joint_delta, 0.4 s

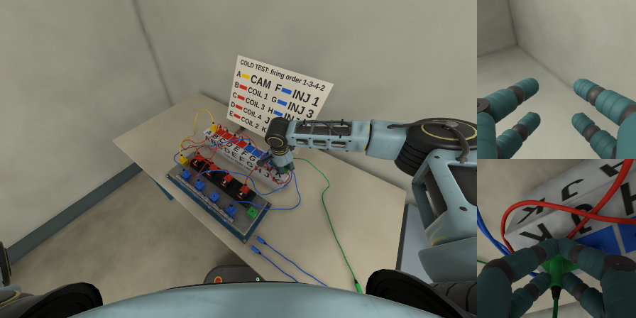R joints 88 36 -107 97 73 -83 43, 491 -190 942, 11 -27 -96, 93 38 0, 0, tips 19 -3 129, 19 6 130, -19 11 130, -19 -12 130. L joints 20 55 20 115 2 -2 84, 496 411 1521, 65 -14 75, 61 -49 -62, 30, tips 19 23 131, 19 -24 131, -19 -24 131, -19 23 131. Torso joints 778. Base. Head -2 52. Camera 126 -1 1471, 61 -2 -79, -4 -100 0

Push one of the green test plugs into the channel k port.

R505507506512509492497500t500525483i500462468m500461470r500540469 L496502506503502499502501t500501500i500500500m500500500r500500500 B500500500 E500500
